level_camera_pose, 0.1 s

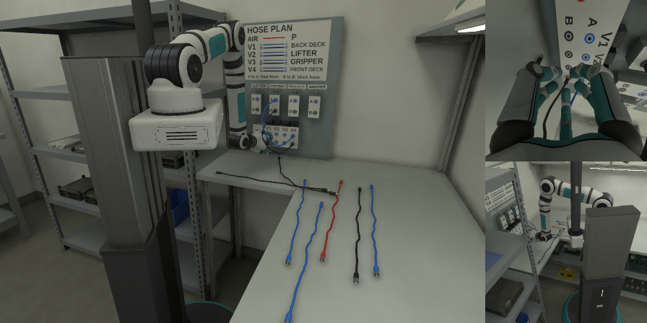R 122 414 1279, 59 30 75, 73 -61 -33, 31, tips 0 -24 146, 22 -7 146, 14 19 146, -14 18 146, -22 -7 146. Base. Camera 530, -1 37 93, 100 2 0
R531604570559530575573439467031t500500500i500500500m500500500r500500500l500500500 B500500500

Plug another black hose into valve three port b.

R518602567556537575577444470038t500497500i504499500m502503500r498503500l496499500
